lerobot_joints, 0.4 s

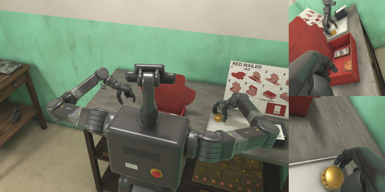R joints 70 45 -76 72 91 -49 -26, 591 -241 877, 0 0 -100, 71 71 0, 68, tips 15 5 125, 23 88 125, 6 88 125, -10 40 66, -21 39 60. L joints 44 67 -35 102 112 -72 -46, 418 276 994, -2 -19 -98, -34 92 -18, 36, tips 15 -11 125, 15 -82 125, 6 -43 74, -10 -40 66, -21 -39 59. Torso joints 317. Base. Camera -693 -244 1944, 75 28 -60, 33 -94 -3
{"right_j1.pos": 69.7, "right_j2.pos": 44.7, "right_j3.pos": -76.0, "right_j4.pos": 71.7, "right_j5.pos": 91.3, "right_j6.pos": -49.2, "right_j7.pos": -25.6, "right_grip.pos": 71, "right_thumb_x.pos": 15.2, "right_thumb_y.pos": 4.8, "right_thumb_z.pos": 124.5, "right_index_x.pos": 23.5, "right_index_y.pos": 88.1, "right_index_z.pos": 125.3, "right_middle_x.pos": 6.0, "right_middle_y.pos": 88.4, "right_middle_z.pos": 125.2, "right_ring_x.pos": -9.7, "right_ring_y.pos": 40.4, "right_ring_z.pos": 66.0, "right_little_x.pos": -21.1, "right_little_y.pos": 38.9, "right_little_z.pos": 59.9, "left_j1.pos": 43.6, "left_j2.pos": 67.1, "left_j3.pos": -34.9, "left_j4.pos": 101.8, "left_j5.pos": 111.9, "left_j6.pos": -72.0, "left_j7.pos": -45.9, "left_grip.pos": 38, "left_thumb_x.pos": 15.4, "left_thumb_y.pos": -11.4, "left_thumb_z.pos": 124.7, "left_index_x.pos": 14.9, "left_index_y.pos": -82.0, "left_index_z.pos": 125.4, "left_middle_x.pos": 6.4, "left_middle_y.pos": -43.5, "left_middle_z.pos": 73.9, "left_ring_x.pos": -10.0, "left_ring_y.pos": -40.2, "left_ring_z.pos": 66.0, "left_little_x.pos": -21.3, "left_little_y.pos": -39.0, "left_little_z.pos": 59.2, "t1.pos": 317.5, "forward.pos": 0.0, "left.pos": 0.0, "turn_left.pos": 0.0}

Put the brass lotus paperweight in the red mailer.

{"right_j1.pos": 69.2, "right_j2.pos": 44.3, "right_j3.pos": -76.0, "right_j4.pos": 71.2, "right_j5.pos": 91.1, "right_j6.pos": -48.8, "right_j7.pos": -25.7, "right_grip.pos": 62, "right_thumb_x.pos": 15.2, "right_thumb_y.pos": 10.8, "right_thumb_z.pos": 124.5, "right_index_x.pos": 23.5, "right_index_y.pos": 84.1, "right_index_z.pos": 125.3, "right_middle_x.pos": 6.0, "right_middle_y.pos": 85.4, "right_middle_z.pos": 125.2, "right_ring_x.pos": -9.7, "right_ring_y.pos": 40.4, "right_ring_z.pos": 65.9, "right_little_x.pos": -21.1, "right_little_y.pos": 38.9, "right_little_z.pos": 58.9, "left_j1.pos": 43.6, "left_j2.pos": 67.1, "left_j3.pos": -34.9, "left_j4.pos": 101.7, "left_j5.pos": 111.9, "left_j6.pos": -72.0, "left_j7.pos": -45.9, "left_grip.pos": 37, "left_thumb_x.pos": 15.4, "left_thumb_y.pos": -11.5, "left_thumb_z.pos": 124.8, "left_index_x.pos": 14.8, "left_index_y.pos": -82.1, "left_index_z.pos": 125.4, "left_middle_x.pos": 6.4, "left_middle_y.pos": -43.8, "left_middle_z.pos": 73.4, "left_ring_x.pos": -10.1, "left_ring_y.pos": -40.4, "left_ring_z.pos": 66.2, "left_little_x.pos": -21.0, "left_little_y.pos": -39.6, "left_little_z.pos": 58.5, "t1.pos": 317.5, "forward.pos": -0.1, "left.pos": 0.1, "turn_left.pos": 0.0}
